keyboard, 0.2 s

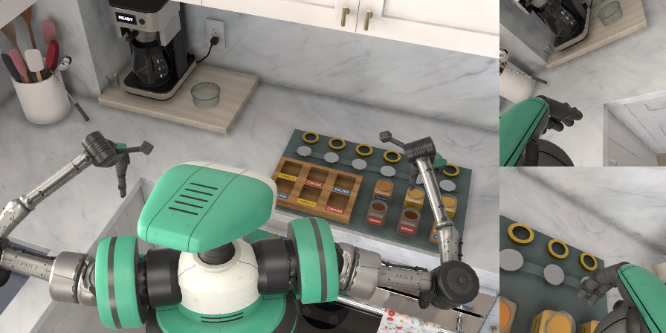R 450 1128 1088, -1 100 0, 64 0 77, 54, tips 15 12 124, 24 82 126, 6 82 125, -10 40 66, -22 39 60. L -345 1036 1021, 0 100 0, 11 0 -99, 96, tips 15 12 123, 21 -106 124, 4 -106 125, -13 -107 122, -28 -104 102. Base. Camera 1258, -1 70 71, 100 2 0

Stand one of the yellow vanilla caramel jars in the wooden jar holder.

R> d2 f19 e1 L> a2 s1
